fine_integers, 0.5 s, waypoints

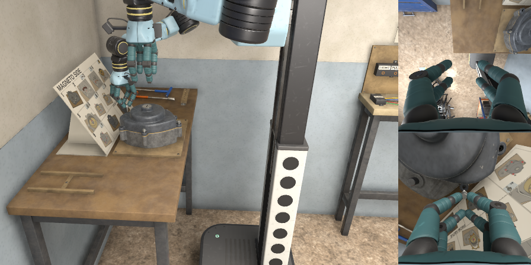R 521 -75 976, 0 0 -100, 74 67 0, 6, tips 18 -11 131, 19 11 132, -19 7 131, -19 -5 131. L 344 321 1233, 0 -1 -100, 0 -100 1, 44, tips 19 31 131, 19 -30 131, -19 -31 131, -19 30 131. Base. Camera 155 1162 1520, 5 -88 -47, -100 -6 0
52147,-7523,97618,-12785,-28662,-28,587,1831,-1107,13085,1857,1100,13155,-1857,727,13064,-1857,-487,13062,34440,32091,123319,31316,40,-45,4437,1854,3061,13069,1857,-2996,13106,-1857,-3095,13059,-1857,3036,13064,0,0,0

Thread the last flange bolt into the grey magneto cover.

52159,-7723,97418,-12853,-28636,-13,0,1831,-561,12884,1857,143,12756,-1857,14,12763,-1857,212,12686,34417,31986,123347,31328,38,-41,4464,1855,3052,13071,1857,-2972,13072,-1857,-3156,13052,-1857,3008,13060,53,-2,1
